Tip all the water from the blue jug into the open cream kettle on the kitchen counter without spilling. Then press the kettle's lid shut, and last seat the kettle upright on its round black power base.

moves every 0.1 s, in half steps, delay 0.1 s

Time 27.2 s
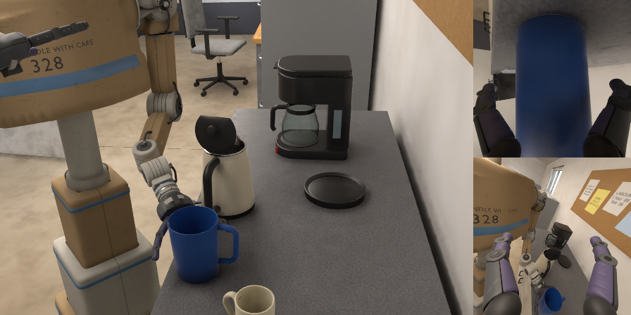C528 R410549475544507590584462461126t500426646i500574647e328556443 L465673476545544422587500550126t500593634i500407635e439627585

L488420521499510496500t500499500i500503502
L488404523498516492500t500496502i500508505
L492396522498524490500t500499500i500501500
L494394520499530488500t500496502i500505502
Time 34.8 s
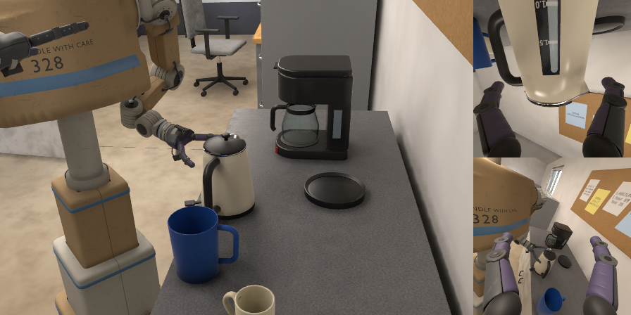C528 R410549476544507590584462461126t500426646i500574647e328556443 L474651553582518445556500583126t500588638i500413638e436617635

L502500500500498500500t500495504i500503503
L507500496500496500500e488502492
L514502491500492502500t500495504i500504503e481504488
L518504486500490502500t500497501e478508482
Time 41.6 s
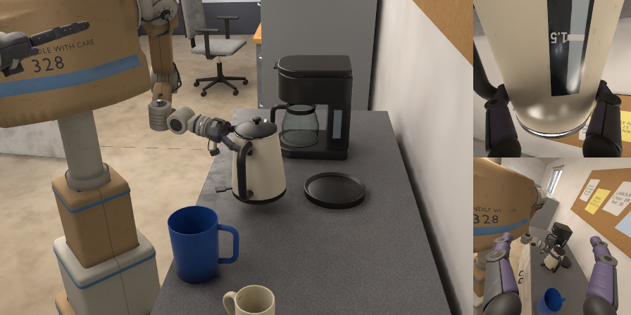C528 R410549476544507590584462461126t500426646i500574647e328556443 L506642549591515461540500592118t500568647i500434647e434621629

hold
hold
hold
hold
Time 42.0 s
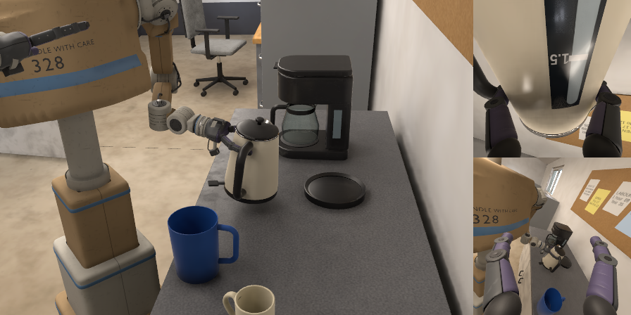C528 R410549476544507590584462462126t500426646i500574647e328556443 L505642550591515461540500592118t500568647i500434647e433620629

hold
L499492504
L501490504
L509488504
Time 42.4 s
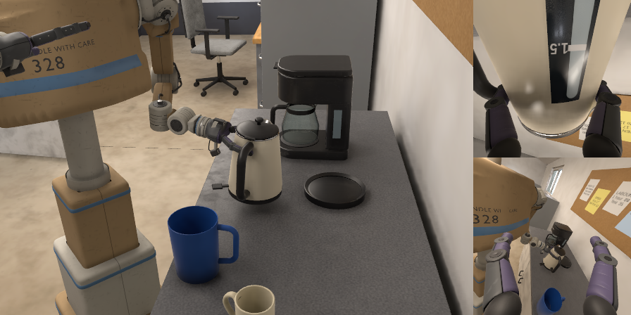C528 R411549476544507590584462462126t500426646i500574647e328556443 L506642549591515461540500592118t500568647i500434647e434620629

L519488502
L526488505
L527488504
L534486507
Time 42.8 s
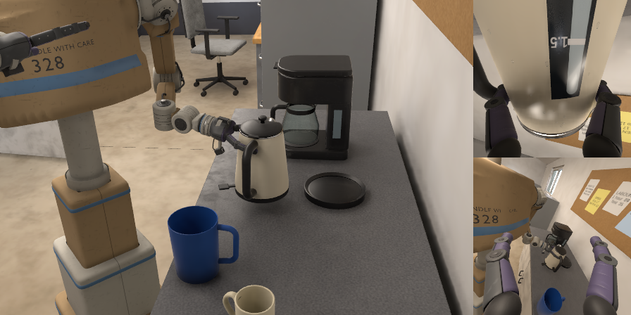C528 R410549476544507589584462461126t500426646i500574647e328556443 L511642550591515461539500592118t500568647i500434647e438620630

L540486508
L549486508
L555486509498498498500
L557486510
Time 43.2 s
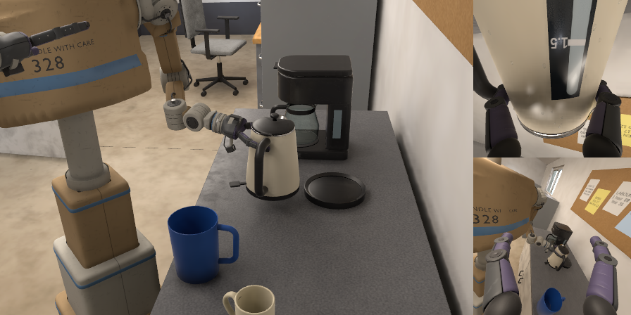C528 R410549476544507589584462461126t500426646i500574647e328556443 L521641551591514461540500592118t500568647i500434647e445620630

L557488510
L559488510
L563488509
L562490512
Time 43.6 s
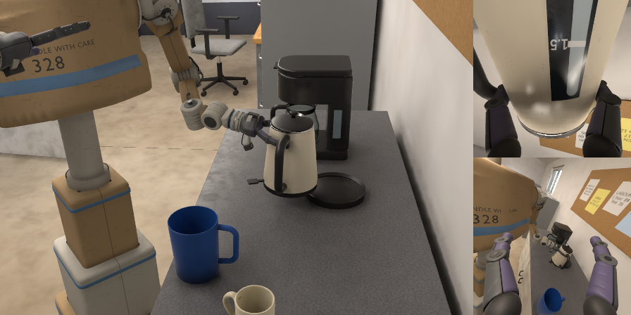C528 R411549476544507589584462461126t500426646i500574647e328556443 L534640553591513461539500592118t500568647i500434647e454618631

L564490511
L562490512498498498500
L561490510
L555492509
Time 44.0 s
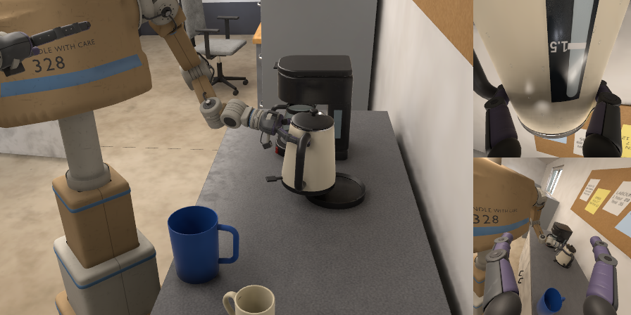C528 R411549476544507589584462461126t500426646i500574647e328557443 L546640555591513462539500592118t500568647i500434647e461616631

L549490508
L540490508
L536488507
L528490506
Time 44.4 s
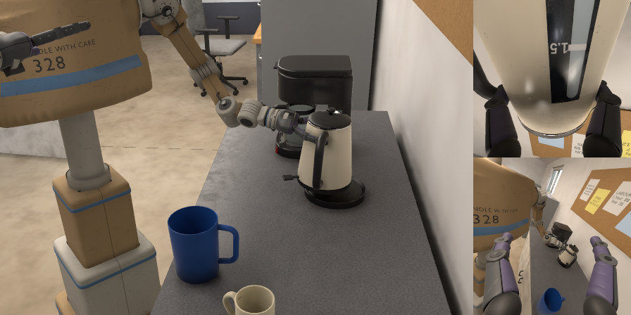C528 R411549476544507589584462461126t500426646i500574647e328557443 L558640556592512462538500592118t500568647i500434647e467615629

L522490506
L513490503
L507490503
hold
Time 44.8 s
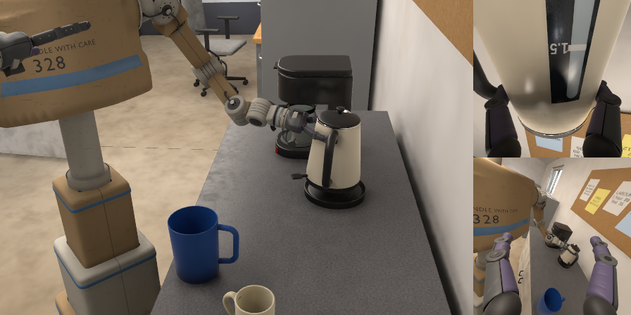C528 R411549476544507589584462461126t500426646i500574647e328557443 L563640557592512462538500592118t500568647i500434647e470614629

hold
L496490501
hold
hold
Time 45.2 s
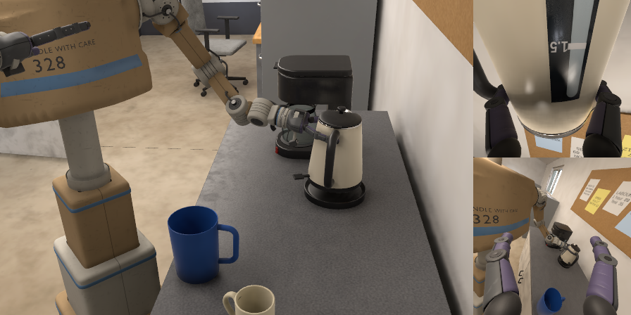C528 R411549476544507589584462461126t500426646i500574647e328557443 L564640557592513462538500592118t500568647i500434647e470613628

hold
L496488501
L492488500
L492488500
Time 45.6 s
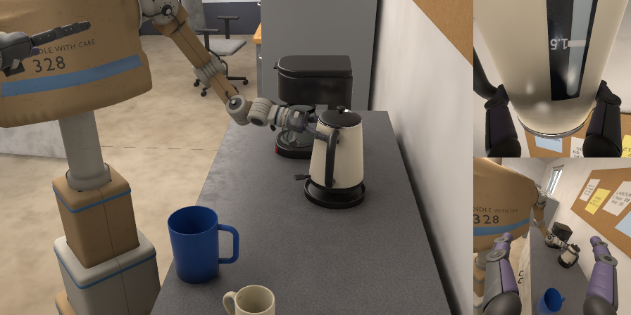C528 R411549476544507590584462462126t500426646i500574647e328557443 L564640557592513462538500592118t500568647i500434647e470613629

hold
hold
hold
L496494501
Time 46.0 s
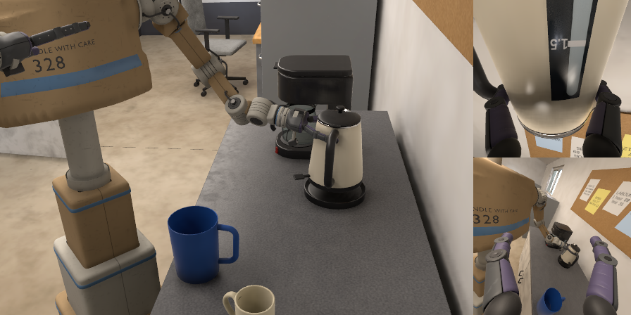C528 R410549476544507589584462462126t500426646i500574647e328557443 L564640557592512462538500592118t500568647i500434647e470613629

L496498501
L496506501
L496512501
L496516501
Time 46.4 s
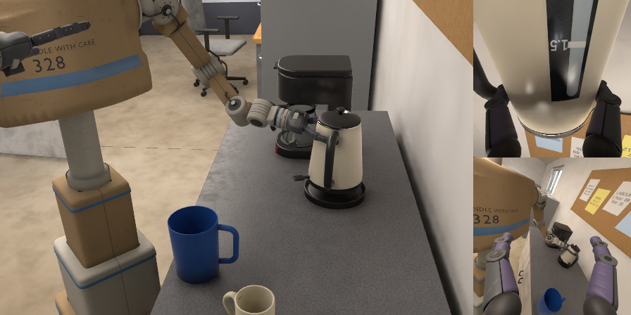C528 R410549476544507590584462462126t500426646i500574647e328557443 L564642557592512462538500592118t500568647i500434647e470614628

L496514501
L496510501
L496508501
L496504501
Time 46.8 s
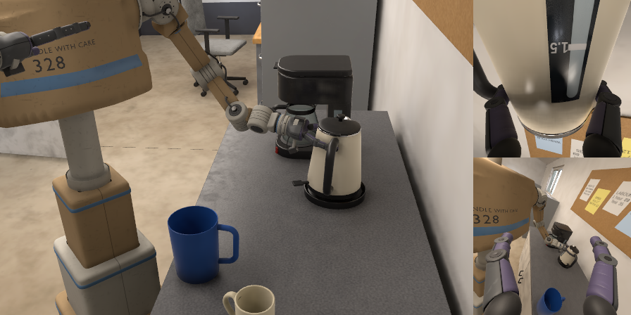C528 R411549476544507589584462462126t500426646i500574647e328557443 L564646557592512462538500592118t500568647i500434647e469615625

L496500501
hold
hold
hold
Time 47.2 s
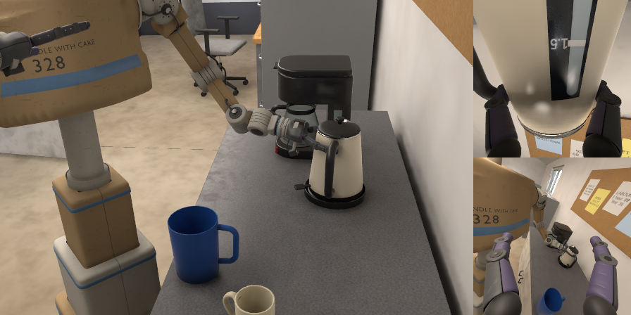C528 R410549476544507589584462462126t500426646i500574647e328557443 L564648557592512462538500592118t500568647i500434647e469616624

L496498501500500500500t500478504i500537503
Lt500493502i500512503
Lt500501500i500499500
Lt500503500i500497500
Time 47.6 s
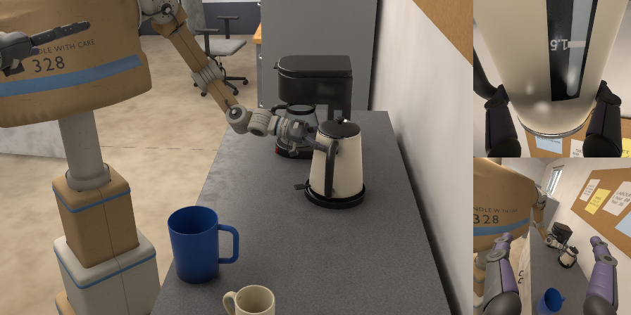C528 R410549476544507590584462462126t500426646i500574647e328556443 L564648557592512462538500592119t500569647i500433647e469616624

Lt500504500i500495500
Lt500513494i500486495
Lt500514493i500484494
Lt500511494i500484492
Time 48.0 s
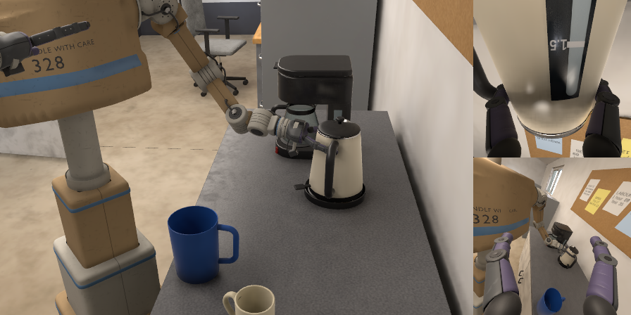C528 R410549476544507590584462462126t500426646i500574647e328556443 L564648557592512462538500592126t500575646i500428647e469616624

Lt500502499i500489494
hold
hold
Li500504502
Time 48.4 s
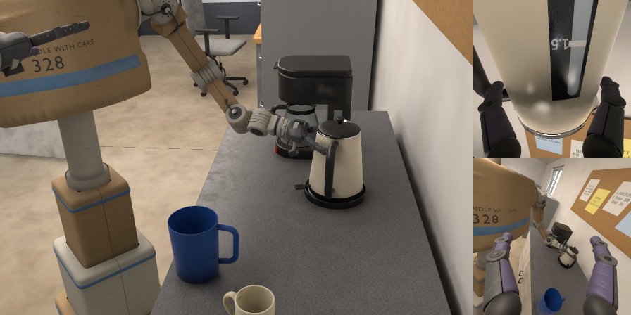C528 R410549476544507590584462462126t500426646i500574647e328556443 L564648557592512462538500592126t500584641i500412639e469616624

Lt500499500i500506503
Li500506503
Li500504502
hold
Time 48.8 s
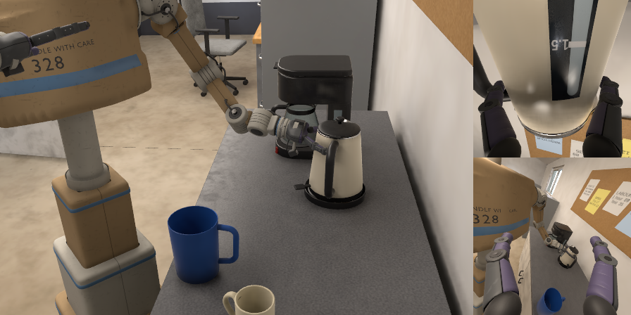C528 R410549476544507590584462462126t500426646i500574647e328556443 L564648557592512462538500592126t500582641i500416641e469616624

hold
hold
hold
L498498502
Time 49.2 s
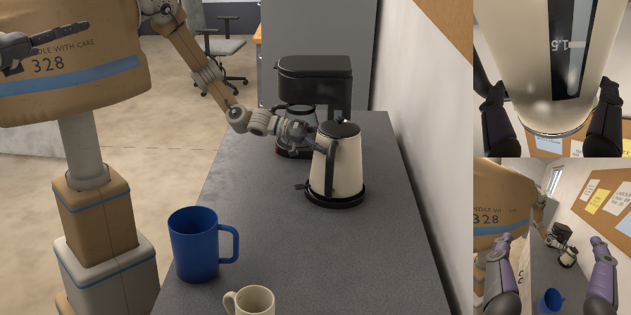C528 R410549476544507590584462462126t500426646i500574647e328556443 L564648557592512462538500592126t500582641i500418642e469616624

hold
hold
hold
L491496504
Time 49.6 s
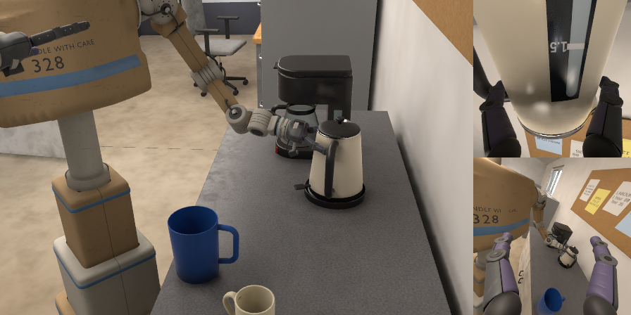C528 R410549476544507590584462462126t500426646i500574647e328556443 L564649557592512462538500592126t500582641i500418642e469616624

L481494508
L468492513
L455490518
L442486524e476492534
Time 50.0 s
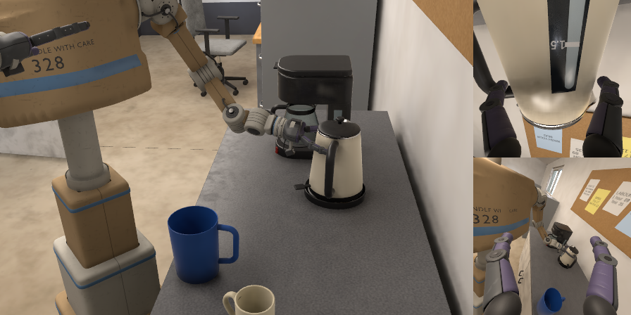C528 R410549476544507590584462462126t500426646i500574647e328556443 L560648559592512462538500592126t500582641i500418642e467616627

L432480528e472490541
L425470532e465486546
L419466533e461484547
L423462532
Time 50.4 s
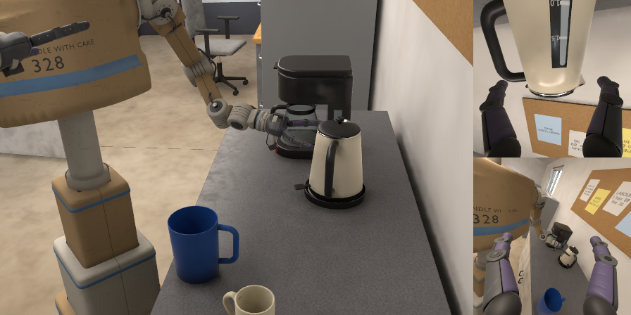C528 R410549476544507590584462462126t500426646i500574647e328556443 L547645564592513462538500592126t500582641i500418642e461613636

L434464528
L451470520
L468480513
L485490507
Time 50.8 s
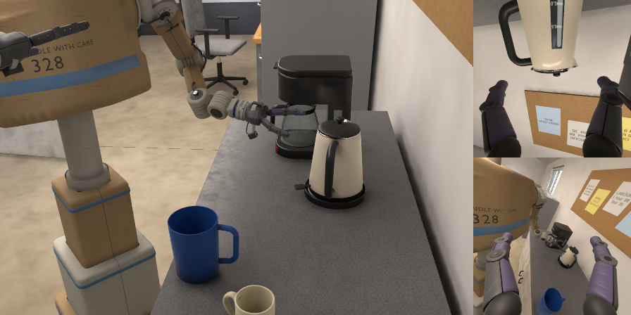C528 R410549476544507590584462462126t500426646i500574647e328556443 L533637570592513462538500592126t500582641i500418642e453609645

hold
L498496502
hold
hold
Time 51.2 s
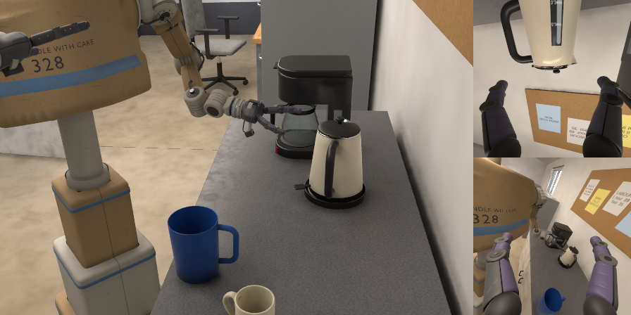C528 R410549476544507590584462462126t500426646i500574647e328556443 L532637570592512462538500592126t500582641i500418642e452609645

hold
hold
hold
hold
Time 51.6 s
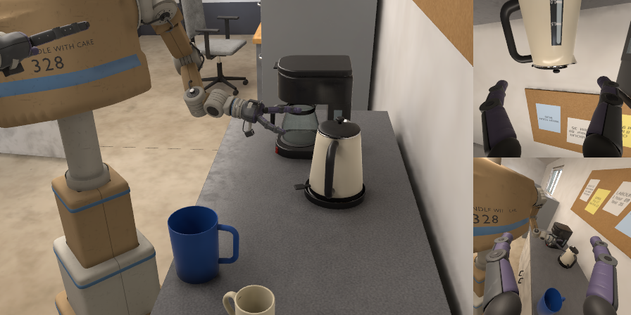C528 R410549476544507590584462462126t500426646i500574647e328556443 L532637571592512462538500592126t500582641i500418642e452609645

hold
hold
hold
hold
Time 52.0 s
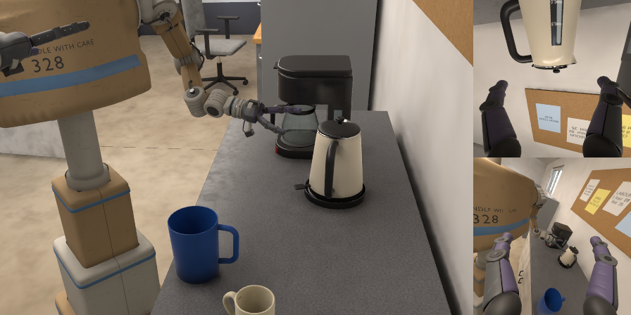C528 R410549476544507590584462462126t500426646i500574647e328556443 L532637570592512462538500592126t500582641i500418642e452609645

hold
hold
hold
hold
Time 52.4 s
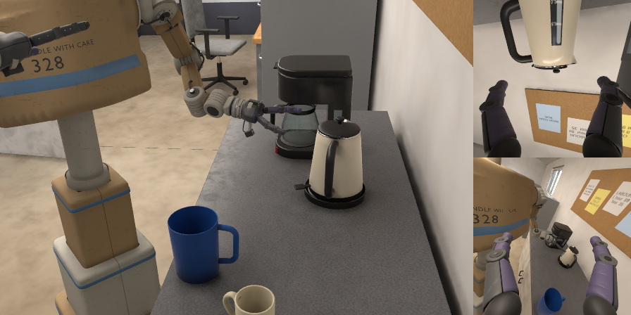C528 R410549476544507590584462462126t500426646i500574647e328556443 L532637570592512462538500592126t500582641i500418642e452609645

done
